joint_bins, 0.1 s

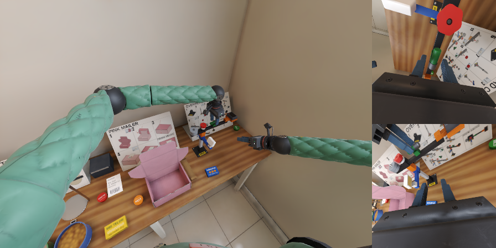R joints 88 82 -124 124 -3 -9 -79, 636 -371 252, 66 53 -53, 39 -84 -37, 34. L joints 81 6 -96 82 80 -74 13, 776 -237 275, 6 -11 -99, 90 43 0, 38. Torso joints 861. Base. Camera 147 -14 864, 72 -5 -69, -7 -100 0

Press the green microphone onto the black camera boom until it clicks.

128 128 128 128 128 128 128 79 129 129 129 131 127 125 143 89 128 128 128 128
